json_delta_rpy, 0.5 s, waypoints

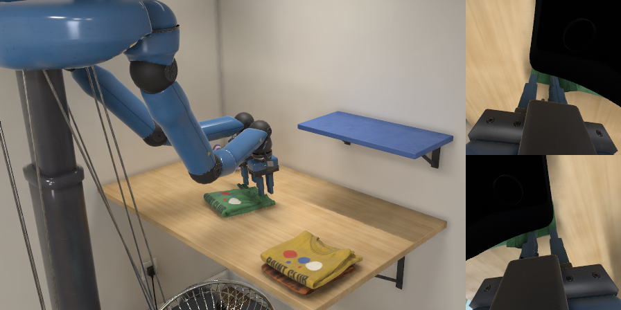R 579 -84 55, 8 -2 -100, 95 -29 8, 24. L 614 32 53, 7 -3 -100, -95 29 -8, 24. Base. Camera -615 -1298 815, 61 71 -34, 75 -66 -4

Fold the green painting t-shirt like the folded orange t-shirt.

{"right": {"position": {"x": 31.1, "y": -9.4, "z": 10.2}, "rotation": {"roll": -0.9, "pitch": -2.2, "yaw": 0.0}, "grip": 0.39}, "left": {"position": {"x": 31.4, "y": -9.6, "z": 11.2}, "rotation": {"roll": -0.7, "pitch": -1.8, "yaw": 0.0}, "grip": 0.39}}
